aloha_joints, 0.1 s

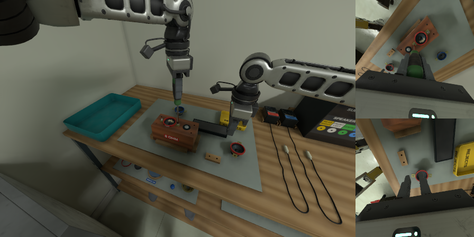R joints 95 47 -89 108 94 -94 -8, 424 -186 995, 0 -1 -100, 94 -35 1, 22. L joints 123 3 -117 65 -50 84 155, 497 6 1100, 1 0 -100, 97 23 1, 29. Torso joints 412. Base. Head 0 40. Camera 124 1 1295, 77 1 -64, 1 -100 0
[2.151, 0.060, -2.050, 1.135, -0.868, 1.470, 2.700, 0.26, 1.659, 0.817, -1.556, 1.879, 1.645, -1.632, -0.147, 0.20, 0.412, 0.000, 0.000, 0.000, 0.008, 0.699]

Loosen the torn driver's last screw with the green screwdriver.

[2.151, 0.068, -2.046, 1.145, -0.868, 1.462, 2.693, 0.00, 1.659, 0.817, -1.556, 1.877, 1.646, -1.632, -0.148, 0.20, 0.412, 0.000, 0.000, 0.000, 0.008, 0.699]
